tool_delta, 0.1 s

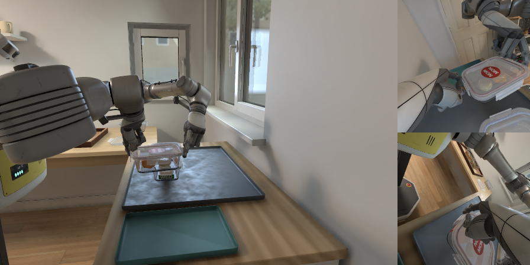R -187 242 747, 30 95 9, -49 7 87, 0, tips 27 85 102, 33 120 130, 5 44 70, -11 40 63. L -49 257 851, -29 95 -8, -20 2 98, 0, tips 27 -85 102, 29 -119 131, 6 -43 70, -11 -40 63. Base. Camera 402, 0 22 98, 100 0 0

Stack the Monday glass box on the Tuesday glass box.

R484501469495499500500t500501500i496495502m500500499r500500500 L513531466505500490500t500500500i505501501m501500499r500500500 B500500500
